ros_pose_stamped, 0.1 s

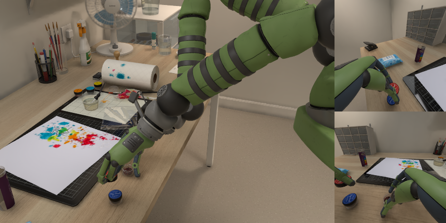R 594 -403 21, 49 26 -83, 62 -77 12, 29, tips 16 9 146, 15 72 144, 6 35 78. L 670 -313 92, 25 -36 -90, -84 -55 -2, 21, tips 16 -14 146, 15 -63 143, 7 -37 67. Camera 821 330 646, -37 -78 -50, -90 43 1
right_pose: {position: {x: 0.5944, y: -0.4029, z: 0.0211}, orientation: {x: -0.897, y: -0.334, z: -0.289, w: 0.038}}
right_gripper: {position: 0.0287}
right_thumb: {thumb_x: 0.0157, thumb_y: 0.0095, thumb_z: 0.1461}
right_index: {index_x: 0.0147, index_y: 0.0718, index_z: 0.1439}
right_middle: {middle_x: 0.0060, middle_y: 0.0346, middle_z: 0.0784}
left_pose: {position: {x: 0.6703, y: -0.3127, z: 0.0924}, orientation: {x: 0.855, y: -0.466, z: 0.203, w: 0.101}}
left_gripper: {position: 0.0211}
left_thumb: {thumb_x: 0.0159, thumb_y: -0.0135, thumb_z: 0.1464}
left_index: {index_x: 0.0147, index_y: -0.0626, index_z: 0.1434}
left_middle: {middle_x: 0.0066, middle_y: -0.0367, middle_z: 0.0671}

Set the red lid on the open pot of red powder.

right_pose: {position: {x: 0.5920, y: -0.4038, z: 0.0200}, orientation: {x: -0.889, y: -0.265, z: -0.371, w: 0.036}}
right_gripper: {position: 0.0273}
right_thumb: {thumb_x: 0.0145, thumb_y: 0.0098, thumb_z: 0.1465}
right_index: {index_x: 0.0148, index_y: 0.0720, index_z: 0.1432}
right_middle: {middle_x: 0.0063, middle_y: 0.0338, middle_z: 0.0800}
left_pose: {position: {x: 0.6673, y: -0.3162, z: 0.0906}, orientation: {x: 0.857, y: -0.463, z: 0.203, w: 0.103}}
left_gripper: {position: 0.0062}
left_thumb: {thumb_x: 0.0149, thumb_y: -0.0192, thumb_z: 0.1468}
left_index: {index_x: 0.0154, index_y: -0.0564, index_z: 0.1413}
left_middle: {middle_x: 0.0074, middle_y: -0.0363, middle_z: 0.0658}
